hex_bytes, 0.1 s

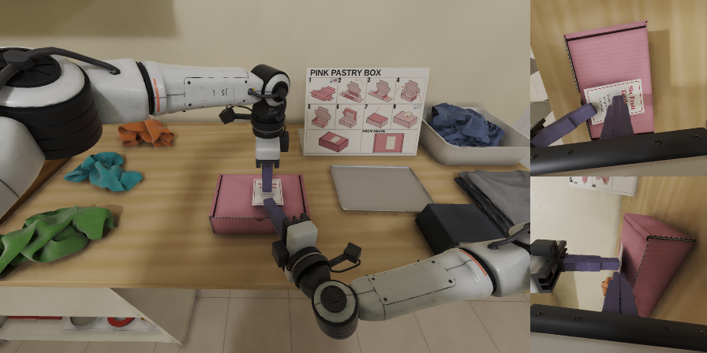R 11 410 335, -35 20 91, 0 98 -21, 0. L 5 409 395, 0 100 0, 1 0 100, 0. Base. Camera 505, 0 69 73, 100 0 0

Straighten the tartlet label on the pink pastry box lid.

800800800800800800FF58017FE82C800800800FFF800800800
